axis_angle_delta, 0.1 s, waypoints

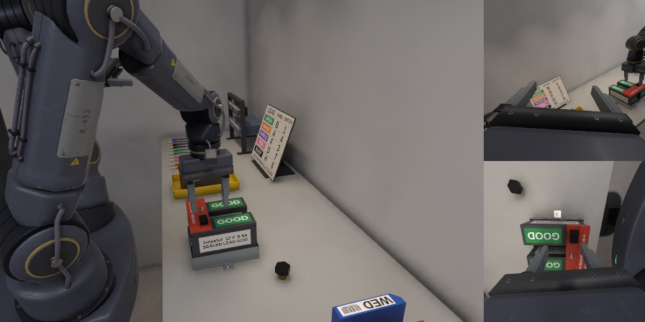R 357 -61 143, 0 0 -100, -100 2 0, 64. L 262 409 412, 88 -48 -7, -46 -79 -39, 110. Camera 209 -689 484, 32 88 -35, 93 -36 -4

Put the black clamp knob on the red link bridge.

right position: 4.8 -5.8 0.1; rotation: 0.00 0.01 1.00 12.8; gripper: 6.1
left position: 0.1 0.0 0.0; rotation: -0.14 0.74 -0.66 0.1
